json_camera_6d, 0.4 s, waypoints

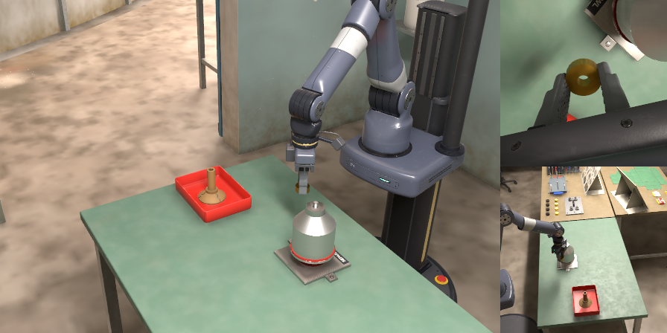R 133 48 1545, 0 86 51, -5 51 -86, 33. Camera 990, 0 -86 -52
{"arm": {"position": [0.133, 0.048, 1.545], "rotation": [0.999, 0.025, -0.038, -0.045, 0.512, -0.858], "gripper": 0.033}}

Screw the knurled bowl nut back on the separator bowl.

{"arm": {"position": [0.148, 0.041, 1.450], "rotation": [0.859, -0.261, 0.441, 0.512, 0.439, -0.738], "gripper": 0.000}}
